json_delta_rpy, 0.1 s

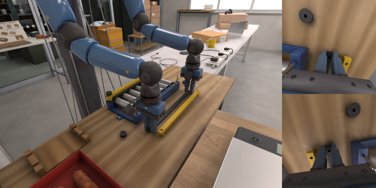R 512 -135 16, 0 0 -100, -100 2 0, 18. L 518 215 16, 0 0 -100, 100 -2 0, 17. Base. Camera 766 -497 435, -54 66 -52, 79 61 -4

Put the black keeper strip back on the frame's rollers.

{"right": {"position": {"x": 0.0, "y": 0.0, "z": 8.3}, "grip": 0.10}, "left": {"position": {"x": 0.1, "y": 0.0, "z": 8.3}, "grip": 0.10}}
